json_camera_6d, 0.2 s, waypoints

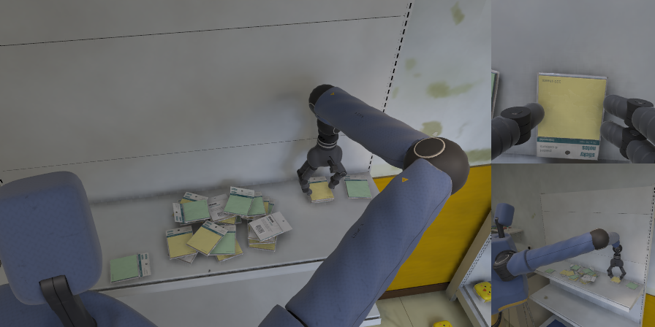R 248 73 1452, 0 74 68, -99 11 -12, 60, tips 0 -42 177, 15 40 178, -15 40 178. Base. Camera 1082, -1 -74 -67
{"arm": {"position": [0.248, 0.073, 1.452], "rotation": [0.166, 0.666, -0.727, -0.986, 0.114, -0.121], "gripper": 0.060, "thumb": [0.000, -0.042, 0.177], "index": [0.015, 0.040, 0.178], "middle": [-0.015, 0.040, 0.178]}, "base": [0.000, 0.000, 0.000]}

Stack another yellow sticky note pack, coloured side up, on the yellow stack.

{"arm": {"position": [0.249, 0.062, 1.442], "rotation": [0.167, 0.665, -0.728, -0.986, 0.114, -0.121], "gripper": 0.063, "thumb": [0.000, -0.044, 0.177], "index": [0.015, 0.042, 0.178], "middle": [-0.015, 0.042, 0.178]}, "base": [0.000, 0.000, 0.000]}
